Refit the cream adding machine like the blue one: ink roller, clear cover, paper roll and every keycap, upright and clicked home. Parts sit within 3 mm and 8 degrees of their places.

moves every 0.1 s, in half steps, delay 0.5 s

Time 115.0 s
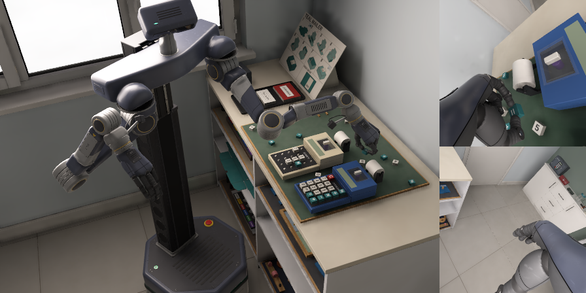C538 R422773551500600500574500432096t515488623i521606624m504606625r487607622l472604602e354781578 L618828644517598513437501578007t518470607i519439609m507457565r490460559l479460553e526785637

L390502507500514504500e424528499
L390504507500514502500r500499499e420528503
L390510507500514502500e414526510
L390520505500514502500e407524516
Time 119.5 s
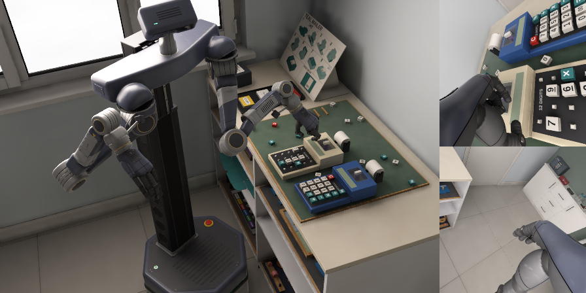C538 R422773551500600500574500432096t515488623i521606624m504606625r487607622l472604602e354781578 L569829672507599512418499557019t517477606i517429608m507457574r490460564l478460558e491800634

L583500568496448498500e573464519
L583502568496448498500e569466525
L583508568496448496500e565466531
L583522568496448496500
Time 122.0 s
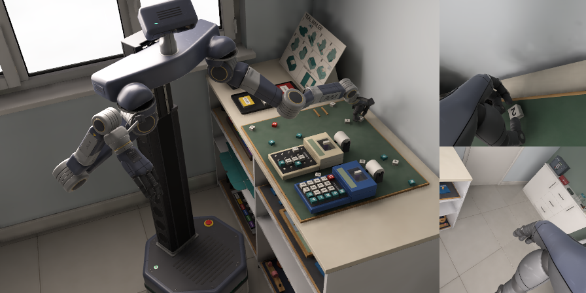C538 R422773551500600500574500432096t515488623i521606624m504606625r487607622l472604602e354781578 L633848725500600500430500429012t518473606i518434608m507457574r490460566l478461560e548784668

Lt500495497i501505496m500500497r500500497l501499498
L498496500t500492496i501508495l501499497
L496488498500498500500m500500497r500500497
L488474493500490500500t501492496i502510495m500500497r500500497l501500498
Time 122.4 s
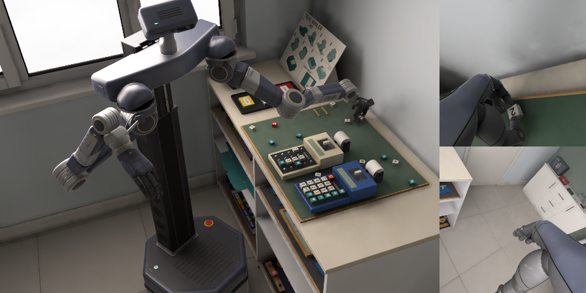C538 R422773551500600500574500432096t515488623i521606624m504606625r487607622l472604602e354781578 L634849725500600500430500429008t518471607i518439608m507457574r490460566l478461560e548784668

L475466483500478500500m500500497r500500497l500500498
L454462464500462498500m500500497l500500498
L432460451500446500500t500492496m500500497r500500497l500500498
L417460440500432500500e459500430
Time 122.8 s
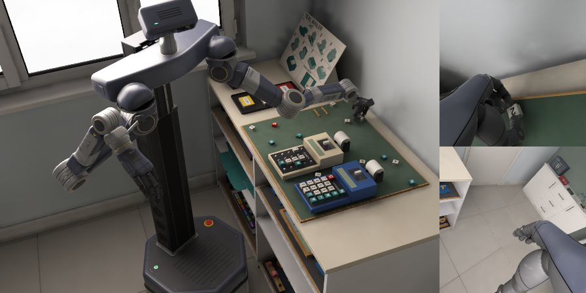C538 R422773551500600500574500432096t515488623i521606624m504606625r487607622l472604602e354781578 L633848725500600500430500429007t518470607i518438608m507457571r490460563l479460557e548784668

L411460436500426502500m500500497r500499497l500499498e461492436
L409462434500424502500e466488445
L407464432498422502500e470484453
L407474432498422502500m500499498r500499499l500499498e474482461
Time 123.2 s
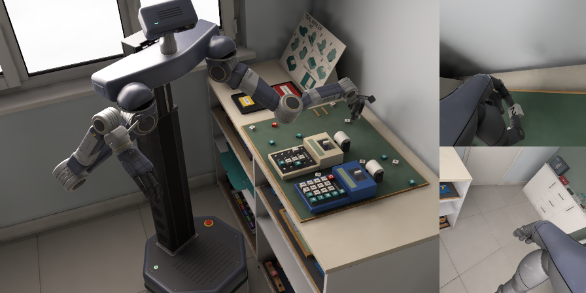C538 R422773551500600500574500432096t515488623i521606624m504606625r487607622l472604602e354781578 L626841719501600500447500415007t519470607i519438608m507457568r490460560l479460555e545784660

L407484434500422502500e479484467
L407492432500422502500e481484471
L409498432498422502500i501510495m500499499r499499499e481482473
L409500432498422502500e483462467
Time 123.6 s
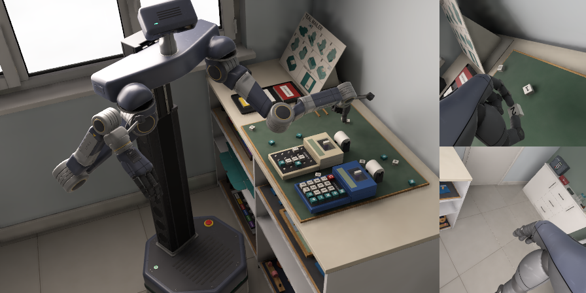C538 R422773551500600500574500432096t515488623i521606624m504606625r487607622l472604602e354781578 L607833705501600500499500400007t518470607i519438608m507457565r490459558l479459553e536783646

L409500432498422502500e486430459
L409500432498422502500e488410458
L407502432498422502500e491402466
L407506432498422502500e483418473
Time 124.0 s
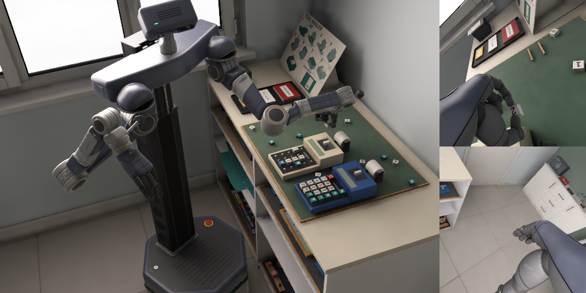C538 R422773551500600500574500432096t515488623i521606624m504606625r487607622l472604602e354781578 L590830692501600501548500412008t518470607i519438608m507456563r490458557l478459551e530780637

L409512432498424502500e473450477
L415518438498430502500e465472477
L426522445498436502500e467482481
L446524460498452502500e475490487
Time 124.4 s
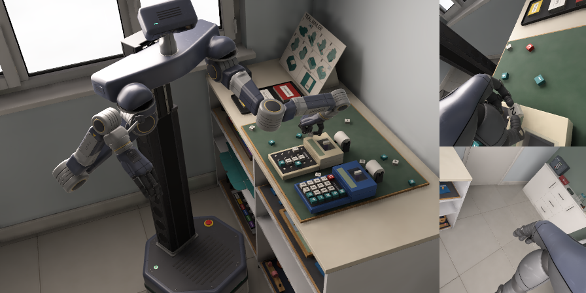C538 R422773551500600500574500432096t515488623i521606624m504606625r487607622l472604602e354781578 L571830677501600501588499453008t519470607i519438608m507455562r490458556l478459551e525767629

L467520475498472502500e488498495
L486514491498486500500e496500498
L496508498
hold
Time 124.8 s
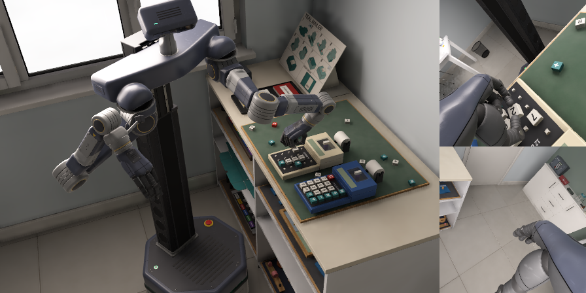C538 R422773551500600500574500432096t515488623i521606624m504606625r487607622l472604602e354781578 L551832662501600501600499507008t519470607i519438608m507455562r490458556l478459551e519755623

hold
hold
hold
hold
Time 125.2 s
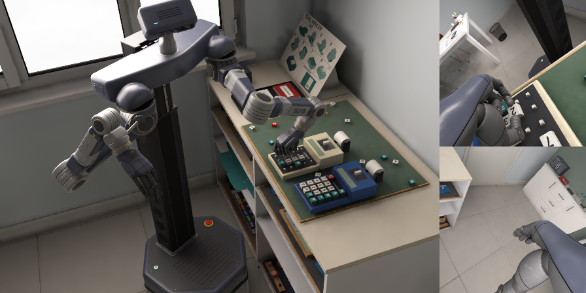C538 R422773551500600500574500432096t515488623i521606624m504606625r487607622l472604602e354781578 L543837656500600500595500532008t519470607i519438608m507455562r490458556l478459551e515754621

L502500504
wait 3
L498508502500504500500
L496514500500506500500
L498514498
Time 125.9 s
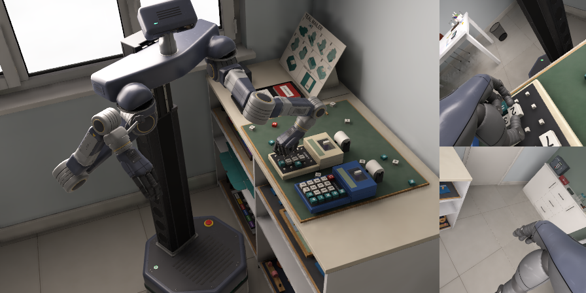C538 R422773551500600500574500432096t515488623i521606624m504606625r487607622l472604602e354781578 L543837656500600500595500532008t519470607i519438608m507455562r490458556l478459551e515754621

L500510500500502500500
L498508502
L498508502
L500508502
L500506502
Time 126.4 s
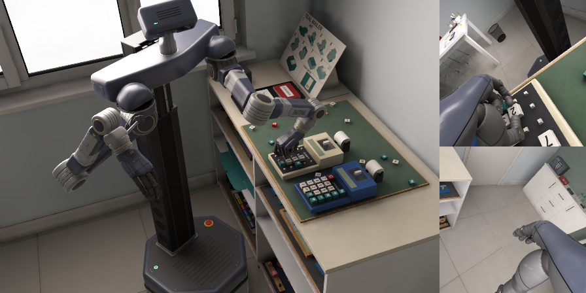C538 R422773551500600500574500432096t515488623i521606624m504606625r487607622l472604602e354781578 L543839656500600500596500529008t519470607i519438608m507455562r490458556l478459551e515755621

hold
hold
Lt500496498i500505498
L498498502t500499500i500501500
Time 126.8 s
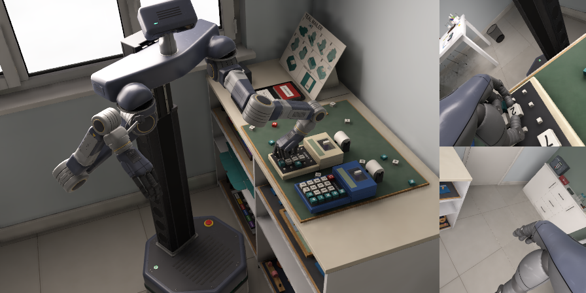C538 R422773551500600500574500432096t515488623i521606624m504606625r487607622l472604602e354781578 L543840655500600500596500528008t519470607i519438608m507455562r490458556l478459551e515757621

L498494502t500502500i500499500
L500488502t500503500i500497500
L502484504t500505501i500495500
L506478504t499506500i499491500m500501505r500502503l500501501
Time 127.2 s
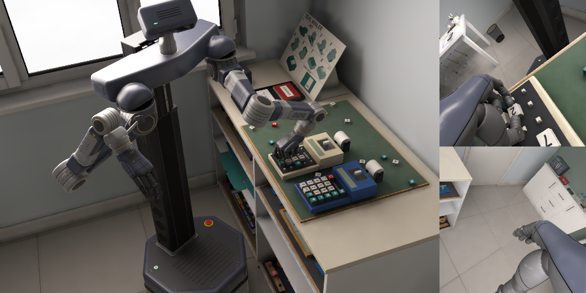C538 R422773551500600500574500432096t515488623i521606624m504606625r487607622l472604602e354781578 L543841655500600500596500529008t518470607i519438608m507455562r490458556l478459551e515757621

L518460503m500501506r500502506l501502505e512472503
L530442503i499496499m500500506r500502506l500501504e522450507
L540432504t499501499m500500506r500500503l500501503e533440517
L548434506m499500505r500500502l500500502e533452519
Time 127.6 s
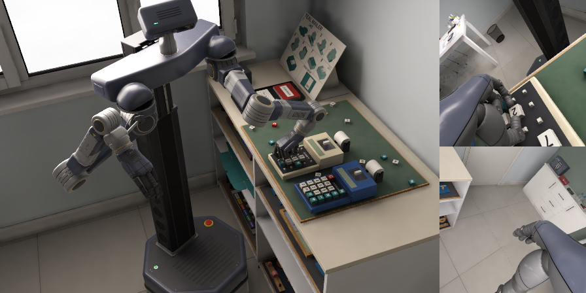C538 R422773551500600500574500432096t515488623i521606624m504606625r487607622l472604602e354781578 L543840655500600500596500528010t518471607i518437608m507455562r490458556l478459551e515756621

L544450504m499501505r500500502e527472517
L536468502l501500502
L522484503r500500502
L510496504r500500502l500500502
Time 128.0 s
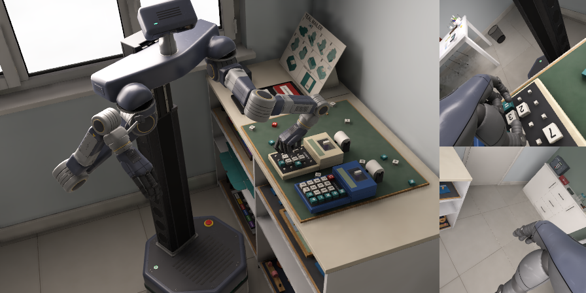C538 R422773551500600500574500432096t515488623i521606624m504606625r487607622l472604602e354781578 L546832655500600500596500528020t518477607i517429608m507456568r490460561l478460555e517750621

L502500502r500500502l500500502
hold
hold
hold
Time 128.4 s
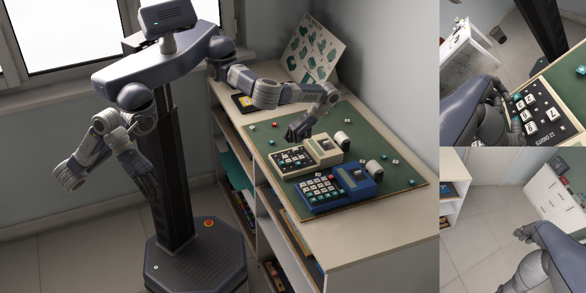C538 R422773551500600500574500432096t515488623i521606624m504606625r487607622l472604602e354781578 L555821655500600500596500528020t517477606i517429608m506456573r490460563l478460556e523743625

hold
B505497501
B513491503
B523484505
B531478507
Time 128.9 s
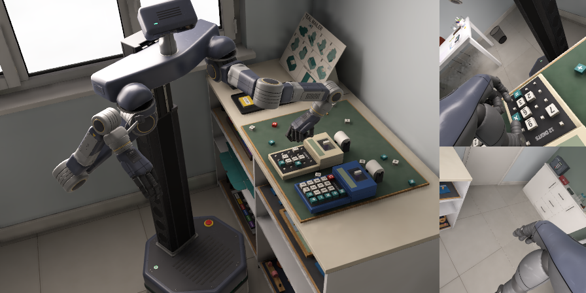C538 R422773551500600500574500432096t515488623i521606624m504606625r487607622l472604602e354781578 L557820656500600500596500529019t517477606i517429608m506457574r490460566l478461559e523743625

B539474508
B545470509
B550466510
B553464512
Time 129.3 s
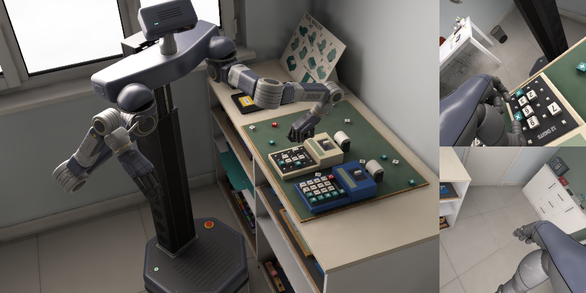C538 R424772548500600499574499433096t515488623i521606624m504606625r487607622l472604602e355781575 L558820653500600500596500529019t517477606i517429607m506457574r490460566l478461559e524743623

B554463512
B554463512
B552464511
B549467510
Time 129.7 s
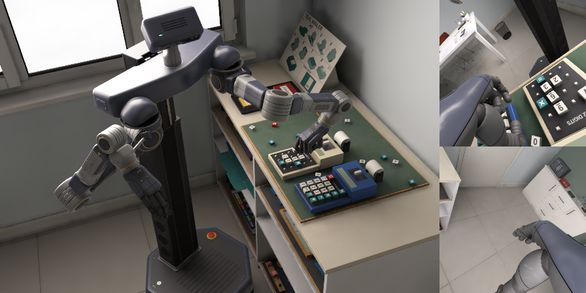C538 R432773526500600500576500435096t515488623i521606624m504606625r487607622l472604602e361781554 L563820634500600500595500531019t517477606i517429608m506457574r490460566l478461559e530743606

B544470509
B538474509
B531479507
B522485505
